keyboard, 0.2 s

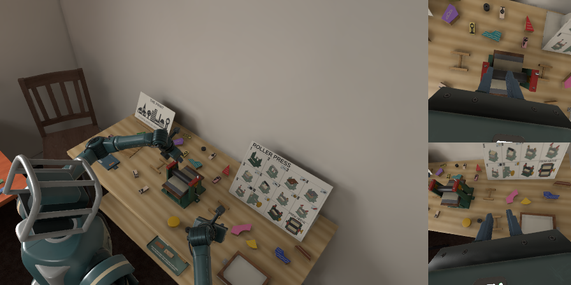R 60 1027 625, 28 72 64, 92 1 -40, 30. L -116 1091 1014, 30 90 31, 72 0 -70, 29. Base. Camera 1298, 3 69 72, 100 -5 0

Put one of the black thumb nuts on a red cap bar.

B 19 4 -5.4
